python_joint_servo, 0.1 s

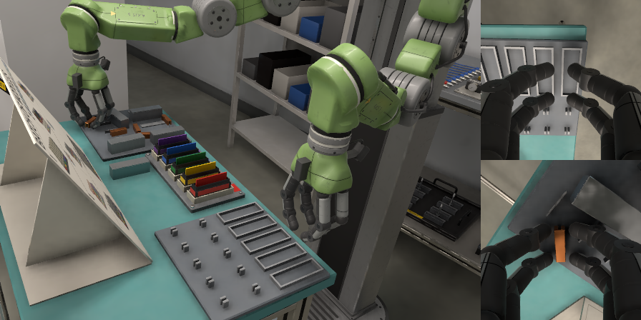R joints 12 27 32 35 142 115 -2, 616 -316 25, 0 0 -100, -67 74 0, 17, tips 18 -17 147, 18 16 147, -18 17 146, -18 -17 147. L joints 19 -15 61 70 112 158 1, 453 327 96, 0 0 -100, 2 100 0, 13, tips 19 14 146, 18 -15 146, -18 -15 146, -18 15 146. Torso joints 791. Base. Camera 890 718 542, -51 -70 -51, -84 54 10
right.servo_j([0.218, 0.468, 0.567, 0.606, 2.476, 2.006, -0.043])
right.gripper.move(0.017)
right.move_thumb(0.018, -0.017, 0.147)
right.move_index(0.018, 0.016, 0.147)
right.move_middle(-0.018, 0.017, 0.146)
right.move_ring(-0.018, -0.017, 0.147)
left.servo_j([0.340, -0.262, 1.067, 1.229, 1.953, 2.750, 0.019])
left.gripper.move(0.013)
left.move_thumb(0.019, 0.014, 0.146)
left.move_index(0.018, -0.015, 0.146)
left.move_middle(-0.018, -0.015, 0.146)
left.move_ring(-0.018, 0.015, 0.146)
torso.move(0.791)
base.move(0.000, 0.000, 0.000)

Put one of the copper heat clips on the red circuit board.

right.servo_j([0.218, 0.469, 0.565, 0.605, 2.476, 2.006, -0.042])
right.gripper.move(0.008)
right.move_thumb(0.018, -0.012, 0.147)
right.move_index(0.018, 0.011, 0.147)
right.move_middle(-0.018, 0.013, 0.146)
right.move_ring(-0.018, -0.012, 0.147)
